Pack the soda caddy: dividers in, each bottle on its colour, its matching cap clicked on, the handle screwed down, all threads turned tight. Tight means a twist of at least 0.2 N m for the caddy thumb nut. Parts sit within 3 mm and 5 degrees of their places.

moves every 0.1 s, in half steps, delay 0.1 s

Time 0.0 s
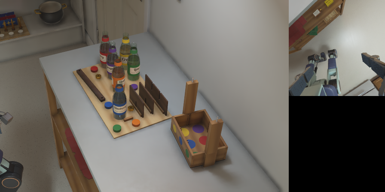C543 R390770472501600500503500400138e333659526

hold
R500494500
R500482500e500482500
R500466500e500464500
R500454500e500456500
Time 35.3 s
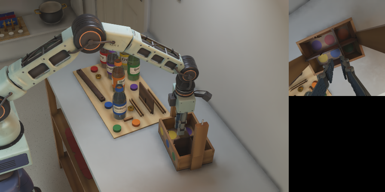C543 R540796528500600502515501401022e465685512

R447492558500538502500
R447496558500538502500
R450498560500538500500
R456498563498538500500
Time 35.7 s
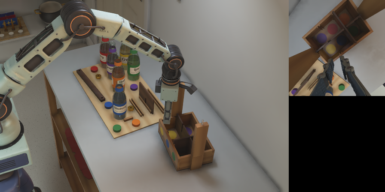C543 R529795540500600502486502401022e457679519

R462498566498538502500
R468500569500538502500
R474502569500538500500
R475502572500538500500
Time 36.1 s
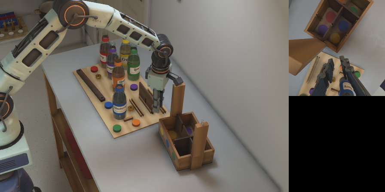C543 R521794555500600501458501409022e451677529

R475502574500538500500
R477502576500538500500
R477502574500538500500
R475502572500538500500
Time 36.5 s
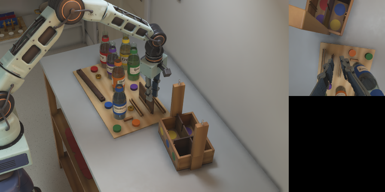C543 R516795571500600500434501425022e446680538

R478500568500536500500
R480502564500536500500
R483502558500532500500
R484502550502524500500
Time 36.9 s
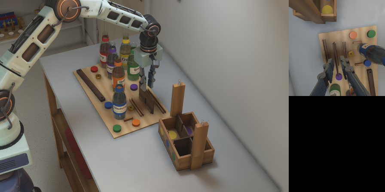C543 R511795585500600500416500445022e442685547

R487502539502514498500
R494504517
R500506504500502500500
hold
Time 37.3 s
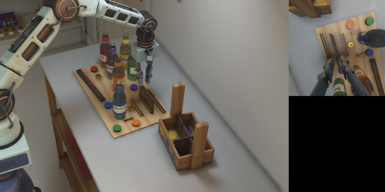C543 R508796592501600501412501453022e440688551

hold
R500500500
hold
hold
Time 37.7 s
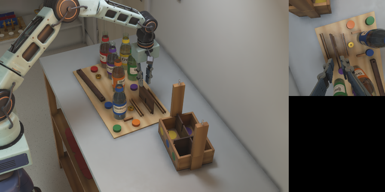C543 R509796592500600501411501454022e440688551

R500512500
R500526500
R500540500
R500544500
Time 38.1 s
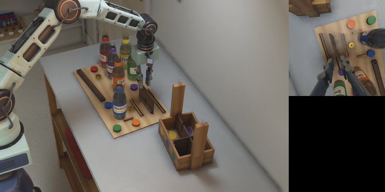C543 R509800592500600501411501454022e441689551

R500534502
R500520502
R500508500
R500504500
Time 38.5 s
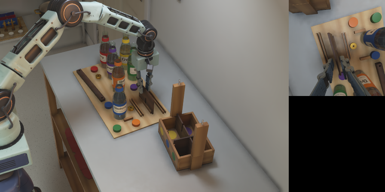C543 R509806592500600501411501454022e443693552

R500502500
hold
hold
R500500500498500500478
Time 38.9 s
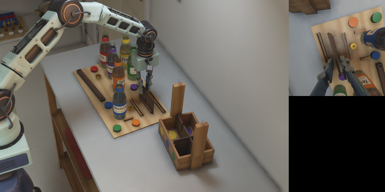C543 R509807592500600501411501454022e443693553

hold
R500500500
hold
hold
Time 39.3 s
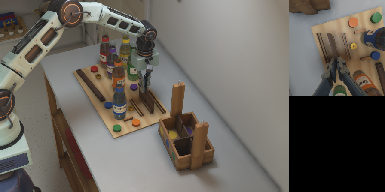C543 R509807592501600500411500454004e443694553

hold
hold
hold
R500488500
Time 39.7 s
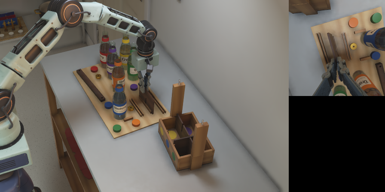C543 R509807592500600500411500454003e443694553

R500466500502500500500
R501454492502494500500
R501460478500486500500
R503468462500476502500
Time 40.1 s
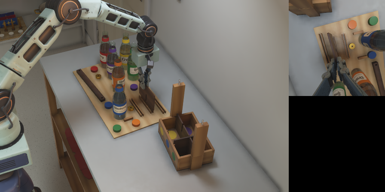C543 R509800591501600501413501451003e442690551

R504468448500468502500
R505464438500464500500
R506462434500464500500
R504464432500464500500
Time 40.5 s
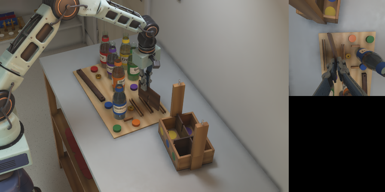C543 R510792579501600501427501431003e441681544

R506466430498462502500
R511470429498462502500
R514476431498464502500
R522480434500464500500
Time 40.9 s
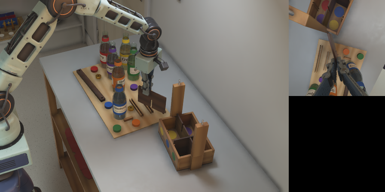C543 R512785564500600501449501414003e442672534

R527482443500462500500
R536486450500462500500
R541488459500462500500
R547490461500464500500
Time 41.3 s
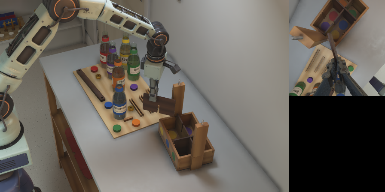C543 R518782552500600501476501403003e445669526

R549492464500464500500
R551496464500462500500
R550500468500462500500
R548502472500464498500
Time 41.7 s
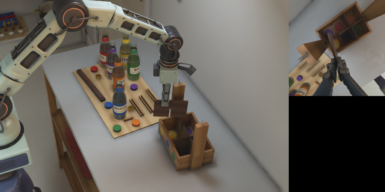C543 R529780544499600501504501400003e452673520

R545504475500466498500
R541506477500470500500
R536506482500478500500
R526508487500488498500
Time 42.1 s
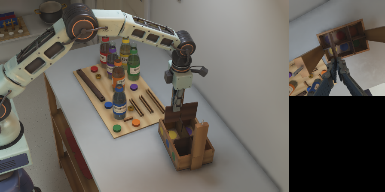C543 R539781538499600501528501404003e459679516

R511508495
hold
R500502500
hold
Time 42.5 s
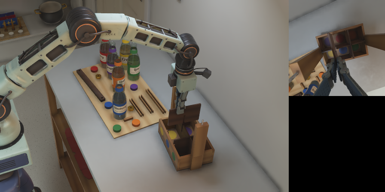C543 R541782537500600501531501405003e461681515

R500502500
hold
hold
hold
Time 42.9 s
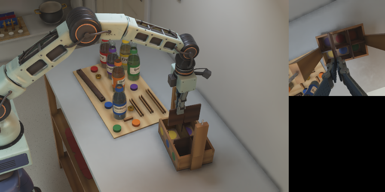C543 R541783537500600501531501405003e462682515

R500506500
R500512500
R500520500
R500524500
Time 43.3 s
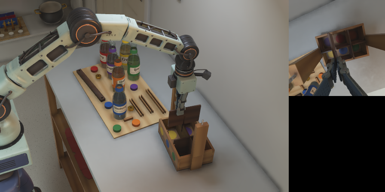C543 R541785537500600501531501405003e462682515

R500522500
R500512500500498500500
R500506500
hold
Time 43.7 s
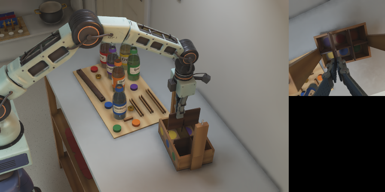C543 R541788537500600501532501405003e463684516

hold
hold
R500500500500502500500
hold
